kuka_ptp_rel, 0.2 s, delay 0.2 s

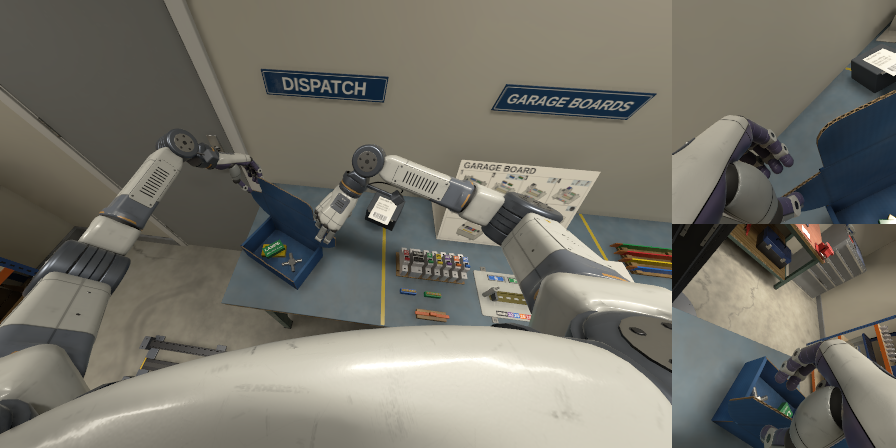R joints 54 33 -66 98 96 -77 -89, 448 -38 226, 18 21 -96, -75 66 0, 46, tips 15 16 125, 24 77 125, 6 77 125, -10 40 66, -21 40 59. L joints 52 33 -45 66 83 -66 -22, 648 186 228, -20 -23 -95, -75 67 -1, 28, tips 15 -25 124, 21 -68 126, 4 -68 125, -12 -69 122, -28 -71 109. Torso joints 912. Base. Head -8 57. Camera 119 -9 760, 54 -7 -84, -13 -99 0

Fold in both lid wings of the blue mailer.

R: PTP_REL {A1 -0.68, A2 -0.44, A3 -0.41, A4 -1.08, A5 -0.42, A6 0.32, A7 -1.33}
R: GRIP(30.3)
R: SET_thumb({thumb_x 0.1, thumb_y 3.3, thumb_z 0.1})
R: SET_index({index_x 0.0, index_y -3.9, index_z 0.0})
R: SET_middle({middle_x 0.0, middle_y -3.9, middle_z 0.0})
L: PTP_REL {A1 -0.81, A2 -0.27, A3 0.07, A4 -0.67, A5 -0.24, A6 0.95, A7 -0.50}
L: GRIP(11.9)
L: SET_thumb({thumb_x 0.1, thumb_y -3.5, thumb_z 0.0})
L: SET_index({index_x 0.0, index_y 4.5, index_z 0.0})
L: SET_middle({middle_x -1.0, middle_y 3.9, middle_z 0.0})
L: SET_ring({ring_x 0.0, ring_y 3.9, ring_z 0.0})
L: SET_little({little_x 0.0, little_y 3.8, little_z 0.0})
